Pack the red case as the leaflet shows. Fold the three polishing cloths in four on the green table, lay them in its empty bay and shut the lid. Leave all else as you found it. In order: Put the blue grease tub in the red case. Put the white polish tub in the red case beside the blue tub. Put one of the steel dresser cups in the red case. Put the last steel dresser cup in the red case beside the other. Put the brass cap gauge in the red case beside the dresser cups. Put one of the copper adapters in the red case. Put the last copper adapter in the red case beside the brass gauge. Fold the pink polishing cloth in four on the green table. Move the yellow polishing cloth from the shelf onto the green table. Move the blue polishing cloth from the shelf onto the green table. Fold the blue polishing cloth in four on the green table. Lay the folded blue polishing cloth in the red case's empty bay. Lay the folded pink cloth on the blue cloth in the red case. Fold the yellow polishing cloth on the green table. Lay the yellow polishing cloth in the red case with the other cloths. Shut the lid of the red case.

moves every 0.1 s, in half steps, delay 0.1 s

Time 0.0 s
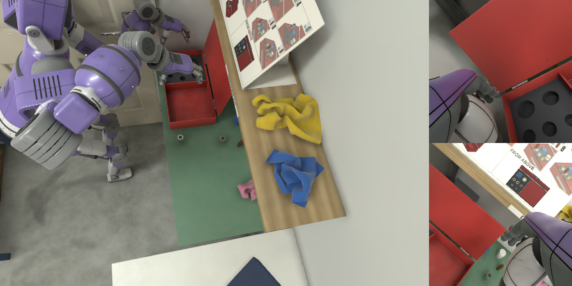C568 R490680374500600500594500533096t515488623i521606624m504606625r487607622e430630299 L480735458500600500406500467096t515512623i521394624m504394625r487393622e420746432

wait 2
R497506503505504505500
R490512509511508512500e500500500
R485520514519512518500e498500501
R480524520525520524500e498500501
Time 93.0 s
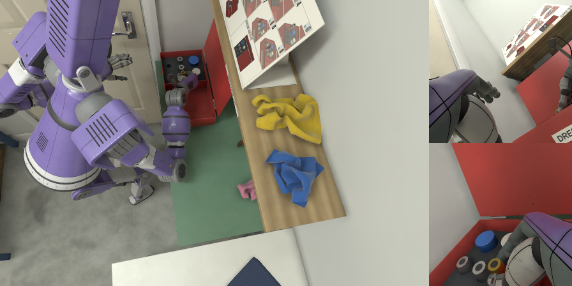C568 R491761435464557574591504541009t515529624i516561625m507545563r490543556e484755317 L428755432583538541466593484096t515512623i521394624m504394625r487393622e327729369

R502508499
R502508499
R499508498
R500498500
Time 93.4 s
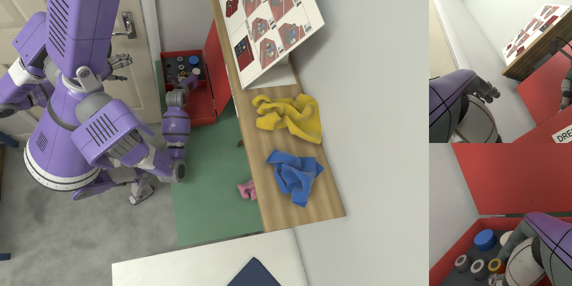C568 R491762435464557574591504541009t515529624i516561625m507545563r490543555e484755317 L427755432583537541466593484096t515512623i521394624m504394625r487393622e327729369

R500498500
hold
Rt503516495i502485495
hold
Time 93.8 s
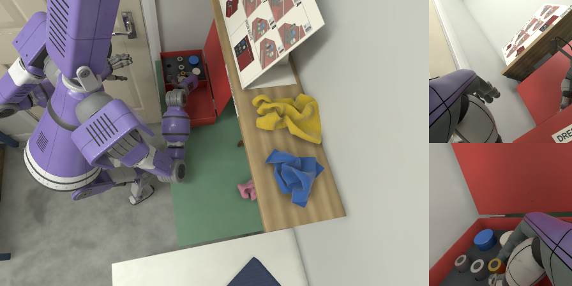C568 R491762435464558574591504541009t515529624i515561625m507545563r490543555e484755317 L428755432583538541466593484096t515512623i521394624m504394625r487393622e327729369

hold
Rt502512497i502488496
R500500500502498499500t501504499i501496499
Rt500499500i500501500
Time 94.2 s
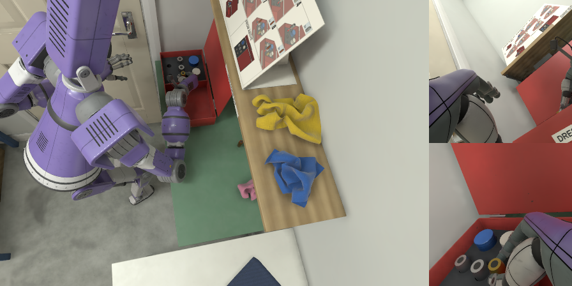C568 R491762435464557574591504542010t515529624i515563626m507545563r490543555e484755317 L428755432583538541466593484096t515512623i521394624m504394625r487393622e327729369

R500500500500500500500t500499500i500501500
Rt500498500i500501500
Rt500497500i500503500
Rt500494500i500507500m500500502r500499502
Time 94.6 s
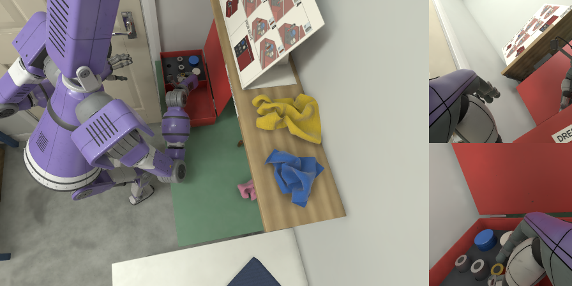C568 R491761435464557574591504542014t515526624i515565626m507545563r490543555e484755317 L428755432583538541466593484096t515512623i521394624m504394625r487393622e327729369

Ri499508500m500501504
Rm500498507r500499506
Rm499498508r500499507
Rr500499511
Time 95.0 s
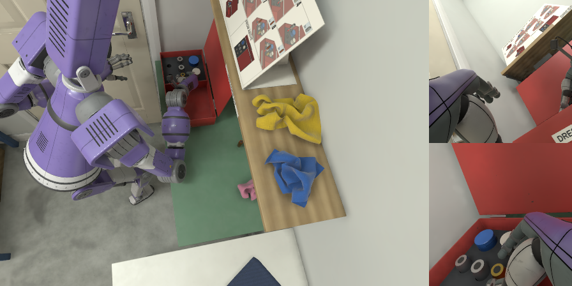C568 R491761435464557574591504542021t515522624i515572626m506543572r490541562e484755317 L427755432583537541466593484096t515512623i521394624m504394625r487393622e327729369

Rr500499510
Rm500500502r500500508
hold
Rr500501502
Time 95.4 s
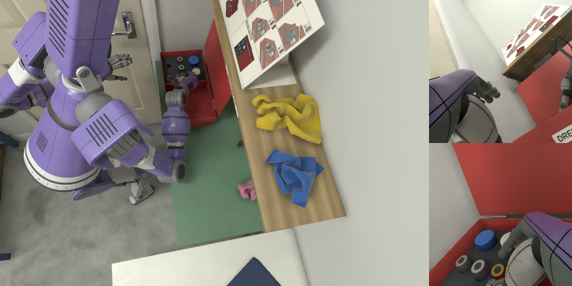C568 R491761435464557574591503542021t515522624i515573626m506543574r490540571e484755317 L427755432583537541466593484096t515512623i521394624m504394625r487393622e327729369

Rr499502500
R501496498
R501486496
R504470484497498497500r500500498
R506458469492496494500r501499496
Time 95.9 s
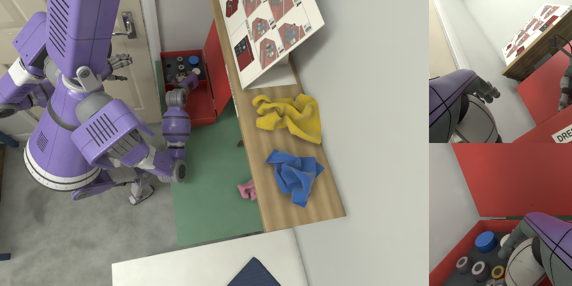C568 R491758434464558573591503542021t515522624i515573626m506543574r489541570e485754316 L428755432583538541466593484096t515512623i521394624m504394625r487393622e327729369

R512456449485492489500r501499496
R516462434479488485500
R525470421477486481500e563446447
R530482418477482481500e560436435
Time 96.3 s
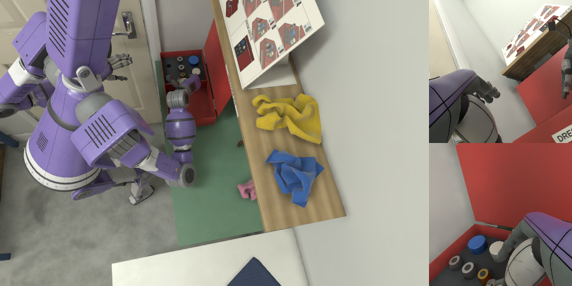C568 R495750420466571562588500548021t515522624i515573626m506543574r490540566e496746308 L428755432583537541466593484096t515512623i521394624m504394625r487393622e327729370

R532492417478480481500e551430425
R536498414479478483500
R537500414479478483500
R536500416479478483500
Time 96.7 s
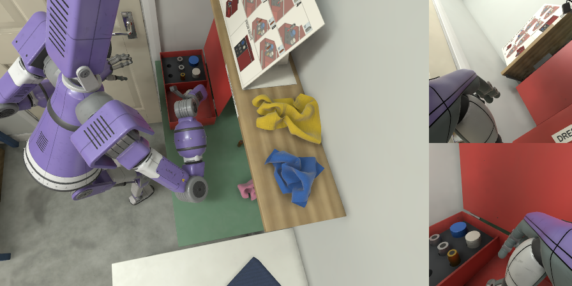C568 R502750401469584544579497561021t515522624i515573626m506543574r490540566e505730291 L428755432583537541466593484096t515512623i521394624m504394625r487393622e327729370

R536500414479478483500
R536500414479478483500
R536502416479480483500
R539502422479480483500
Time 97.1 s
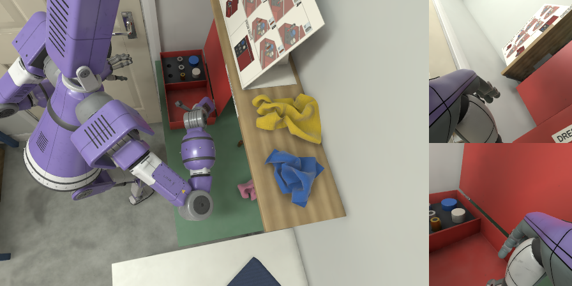C568 R510750382475593526568498573021t515522624i515573626m506543574r490540566e507710275 L428755432583537541466593484096t515512623i521394624m504394625r487393622e327729370

R547506426481478482500
R555512434483478482500
R565516442484478479500
R573520446486478479500
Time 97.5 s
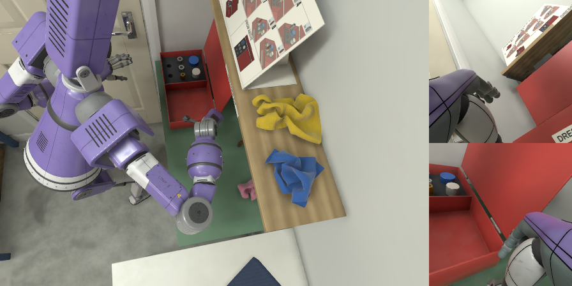C568 R521753366486598510555499583021t515522624i515573626m506543574r490540566e505692268 L427755432583537541466593484096t515512623i521394624m504394625r487393622e327729370

R576520451488480478500
R578520457489482482500
R585518470492488486500
R589516483496492491500
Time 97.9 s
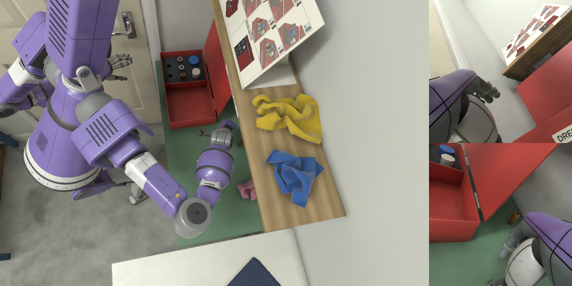C568 R539757357498600502544500590021t515522624i515573626m506543574r490540566e504689267 L427755432583537541466593484096t515512623i521394624m504394625r487393622e327729370

R587516494
R582514499
R565510502
R540506502
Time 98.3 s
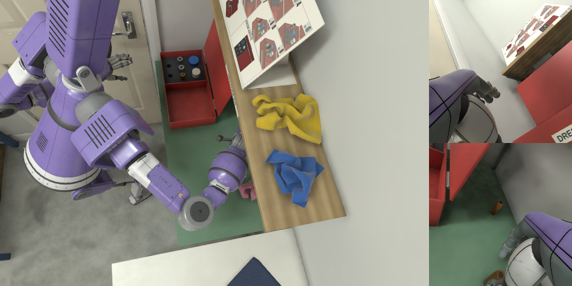C568 R556760356499600501543500590021t515522624i515573626m506543574r490540566e507701272 L428755432583538541466593484096t515512623i521394624m504394625r487393622e327729369

R518502499
R506500500
hold
hold
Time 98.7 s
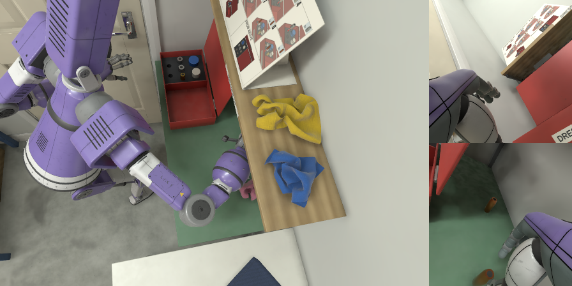C568 R558760356500600501543500590021t515522624i515573626m506543574r490540566e507703273 L428755432583538541466593484096t515512623i521394624m504394625r487393622e327729369

hold
R499506498
R499510498
R499518498498500499500
R499526498
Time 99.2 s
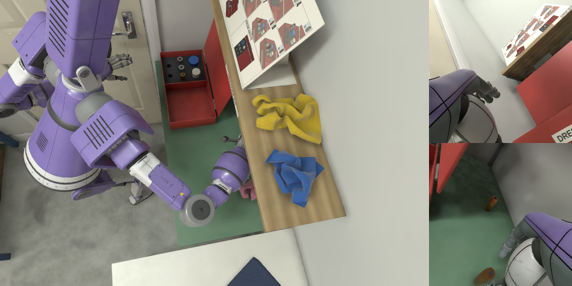C568 R558762356500600500543500590021t515522624i515573626m506543574r490540566e507704273 L428755432583538541466593484096t515512623i521394624m504394625r487393622e327729369

R500528500
R500528500
R500520500
R502514499
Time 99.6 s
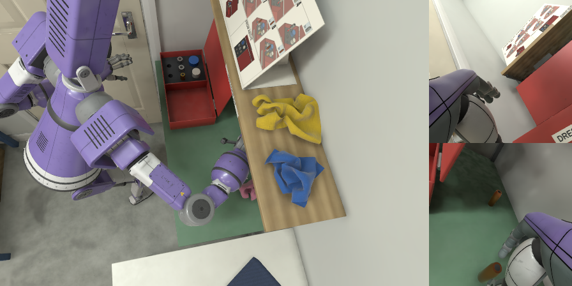C568 R558768355500600499543500590021t515522624i515573626m506543574r490540566e507706274 L428755432583538541466593484096t515512623i521394624m504394625r487393622e327729369

hold
hold
R498500501
hold
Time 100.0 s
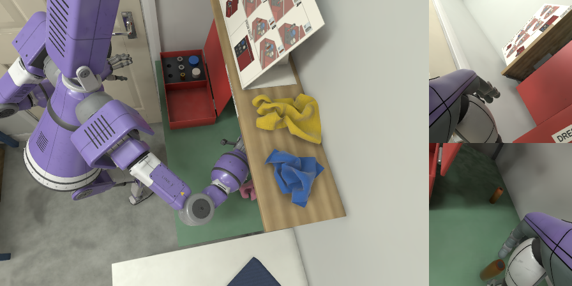C568 R558769355500600499543500590021t515522624i515573626m506543574r490540566e507707274 L428755432583538541466593484096t515512623i521394624m504394625r487393622e327729369

hold
hold
Rt500504501i500494500
hold
Ri500493500
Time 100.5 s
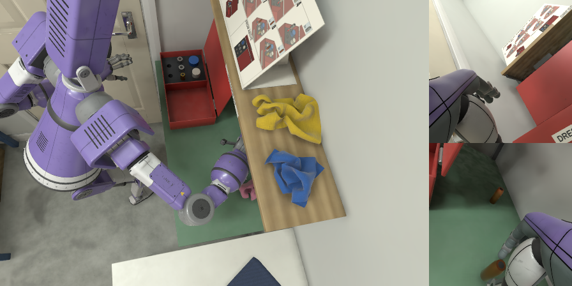C568 R558769355500600499543500590015t515525625i515568626m506543574r490540566e507707274 L428755432583538541466593484096t515512623i521394624m504394625r487393622e327729369

Rt500505500i500493500
Rt501506500i501493500
Rt500506500i501493500m500501500
Rt500505500i501493500
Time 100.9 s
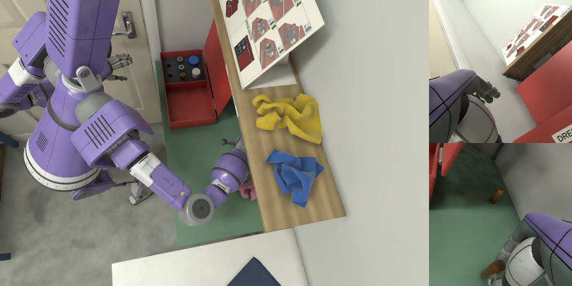C568 R558769355500600499543500590007t515530625i515562626m506543574r490540566e507707274 L428755432583538541466593484096t515512623i521394624m504394625r487393622e327729369

Rt500503499i500495499
Rt501508497i502491496m500500499r500500498
Rt501514495i502486494m500500497r500500497
Rt501516495i502486495r500500497
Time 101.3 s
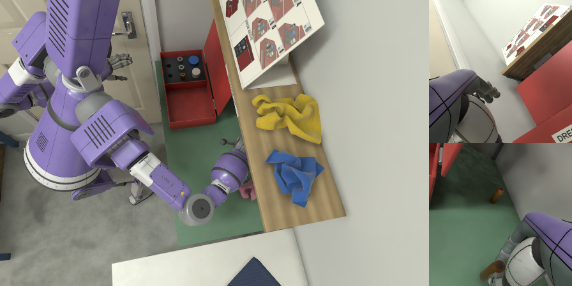C568 R558769355500600499543500590006t515530624i516559625m506544573r490540564e507707274 L428755432583538541466593484096t515512623i521394624m504394625r487393622e327729369

Rm500500497r500500497
Rm500500497r500500497
Rm500500497r500500497
Rm500500497r500500497
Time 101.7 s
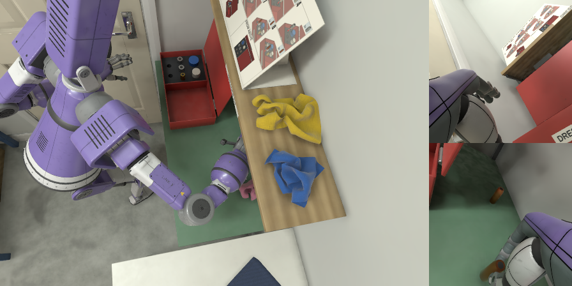C568 R558769355500600499543500590006t515531624i516559626m506544569r490540561e507707274 L428755432583538541466593484096t515512623i521394624m504394625r487393622e327729369

R500494500t502510498i502490497m500500497r500501497
R498484501t501506499i501494498m500500497
R494470502m500500497r500501499
R488456501r500501499
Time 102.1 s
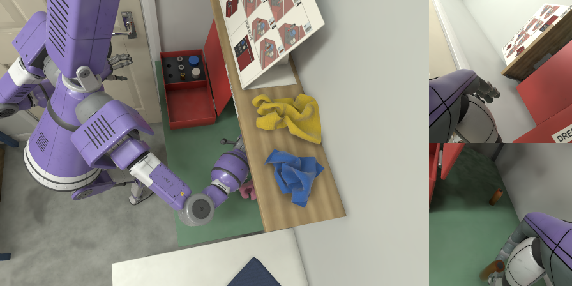C568 R558766356500600499543500590007t515530625i516560626m507544565r490541558e507705273 L428755432583538541466593484096t515512623i521394624m504394625r487393622e327729369

R473450501500498500500t501508498i501493498
R454458498500496500500t501510497i501491497
R435468498501494502500t501511497i502490497m500501499r500501499
R423476497501492502500t501512496i502488496
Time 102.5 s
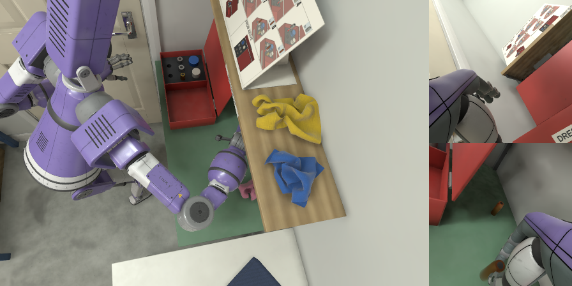C568 R549757355500600499541500591006t515531624i516560626m507545564r490542557e505695269 L428755432583537541466593484096t515512623i521394624m504394625r487393622e327729369

R416478501501488502500t501513496i502487495
R416478510501486502500t501514496i502485495m500500499
R417476522501486502500
R422476533501484502500
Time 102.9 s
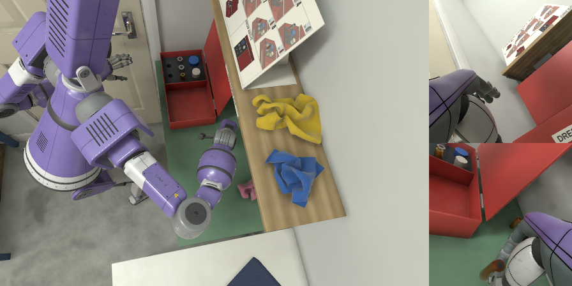C568 R529751359500600500531500595006t515531624i516559626m507545563r490543556e503684266 L428755432583537541466593484096t515512623i521394624m504394625r487393622e327729369

R429474543500482500500
R433476551500482500500
R438480557501484502500e522584536
R447488567501488502500
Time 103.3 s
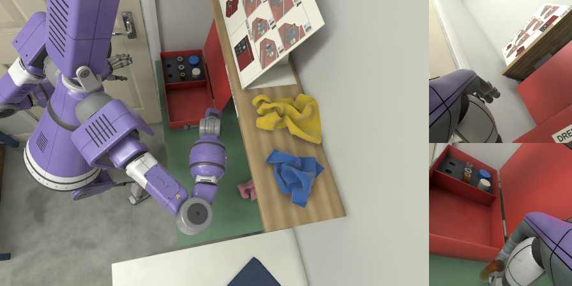C568 R515747370500600500519500598006t515531624i516559626m507545563r490543556e506697270 L428755432583538541466593484096t515512623i521394624m504394625r487393622e327729369

R458492575
R463496582500496500500
R466498583
R466500583500496500500
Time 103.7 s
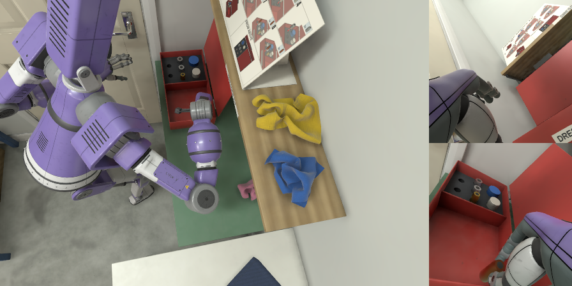C568 R507746388500600500516500599006t515531624i516559626m507545563r490543556e512718290 L428755432583538541466593484096t515512623i521394624m504394625r487393622e327729369

R463500582
R461500580
R459500579502498499500
R459500579
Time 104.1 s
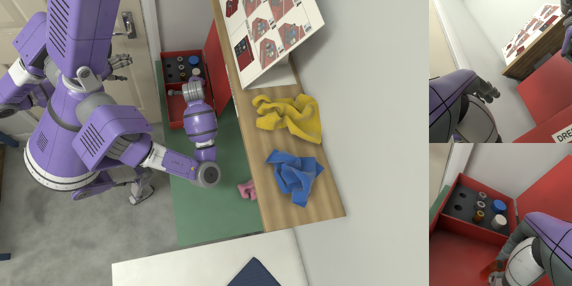C568 R500747403500600500514500599006t515531624i516559626m507545563r490543556e514727312 L428755432583538541466593484096t515512623i521394624m504394625r487393622e327729369

R458500577
R457500579500498500500
R457502579
R456502578
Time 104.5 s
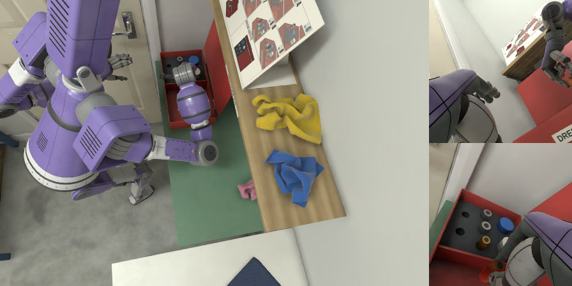C568 R491747421500600499513501599006t515531624i516559626m507545563r490543556e512731333 L428755432583538541466593484096t515512623i521394624m504394625r487393622e327729369

R456500578502498499500
R456500578
R458502577
R456504578
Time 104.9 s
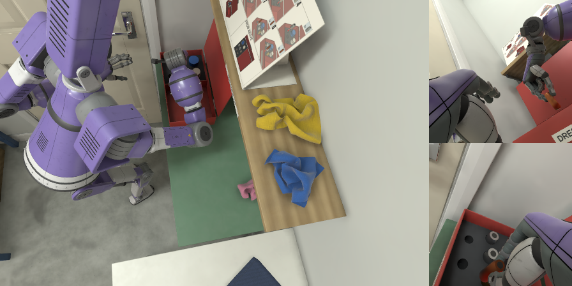C568 R481748440500600500512500599006t515531624i516559626m507545563r490543556e506731351 L428755432583538541466593484096t515512623i521394624m504394625r487393622e327729369

R458510571500498500500e469490562
R462522561e469494549
R471528547e473502532
R478526528
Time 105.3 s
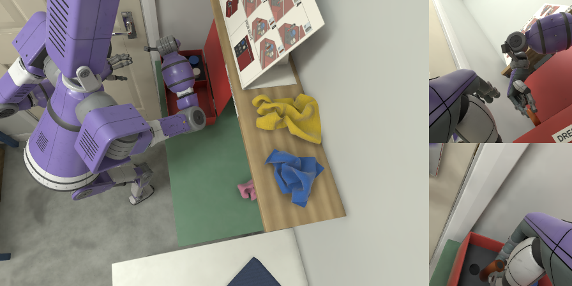C568 R473752452500600499511501599006t515531624i516559626m507545563r490543556e499729362 L428755432583538541466593484096t515512623i521394624m504394625r487393622e327729369

R489518513
R497508505
hold
R500500500502500499500
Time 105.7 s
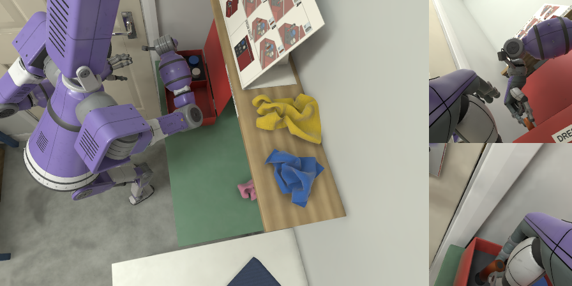C568 R473754453500600500511501599006t515531624i516559626m507545563r490543556e497730363 L428755432583538541466593484096t515512623i521394624m504394625r487393622e327729369

hold
hold
hold
R502502499
R502508501
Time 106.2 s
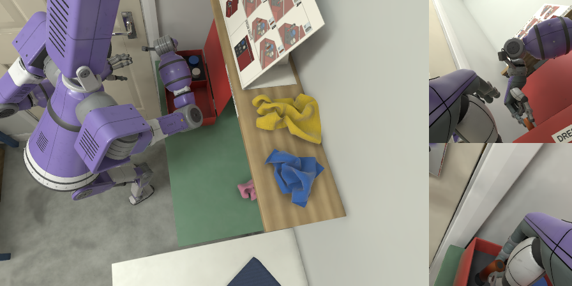C568 R473754453500600500511500599006t515531624i516559626m507545563r490543556e497731363 L428755432583538541466593484096t515512623i521394624m504394625r487393622e327729369

R502514501
R502516501
R502514501
R500510500
